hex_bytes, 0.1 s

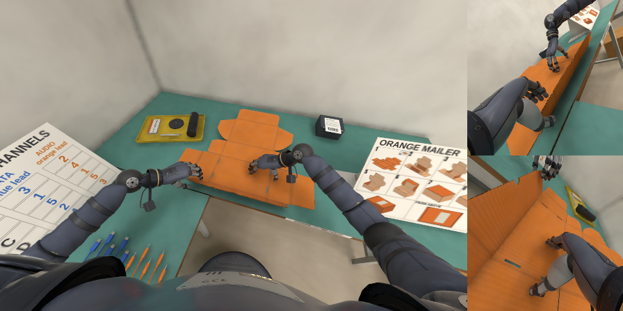R 134 616 371, -2 100 2, -94 -3 34, 96, tips 15 -10 122, 21 104 125, 4 106 125, -12 107 122, -28 104 102. L -160 561 309, 33 92 20, -79 38 -47, 43, tips 15 -18 125, 21 -76 125, 4 -76 125, -12 -77 122, -28 -79 109. Base. Head 5 52. Camera 631, 0 78 62, 100 0 0

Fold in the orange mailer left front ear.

8008008008008008001AD8008008008008008008008008008008008008008008007B47B78377D781083A8C8800800800800800800800800800800800800800800800800800800800800
